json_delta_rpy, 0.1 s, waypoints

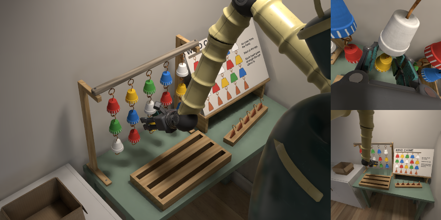R 816 -6 201, 81 11 -58, 14 -99 0, 44. Camera -308 685 1403, 63 -42 -66, -55 -83 1

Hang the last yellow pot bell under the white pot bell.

{"arm": {"position": {"x": 6.2, "y": 1.3, "z": -5.3}, "rotation": {"roll": 0.2, "pitch": 0.2, "yaw": 0.3}, "grip": 0.32}}
